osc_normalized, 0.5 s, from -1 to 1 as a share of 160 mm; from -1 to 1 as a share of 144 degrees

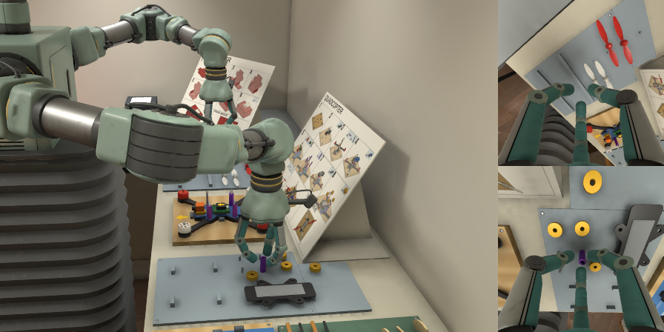R 508 -234 37, 0 0 -100, -48 -88 0, 24, tips 0 -20 146, 18 10 147, -17 10 146. L 448 304 131, 0 0 -100, 100 -5 0, 25, tips 0 21 147, 18 -10 147, -18 -10 146. Base. Camera 364 -1097 572, 12 92 -37, 99 -12 2

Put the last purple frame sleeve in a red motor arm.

[-0.003, 0.000, -0.002, 0.000, 0.000, 0.000, 0.79, 0.000, 0.020, 0.000, -0.026, -0.012, 0.000, 0.026, -0.012, 0.000, 0.000, 0.000, 0.000, 0.000, 0.000, 0.000, 0.64, 0.000, 0.000, 0.000, 0.000, 0.000, 0.000, 0.000, 0.000, 0.000, 0.000, 0.000, 0.000]
